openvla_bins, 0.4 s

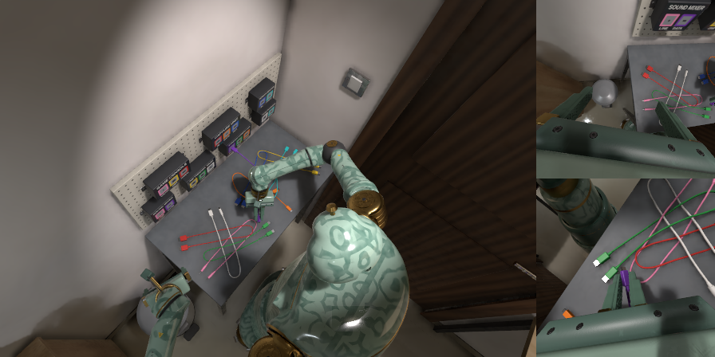R -39 162 1323, -4 83 55, -99 5 -14, 13. L -316 318 976, -36 0 93, 83 -45 33, 110. Base. Camera 2103, 11 -45 -89

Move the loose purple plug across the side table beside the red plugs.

141 119 62 123 150 171 0 128 128 128 128 128 128 255 128 128 128
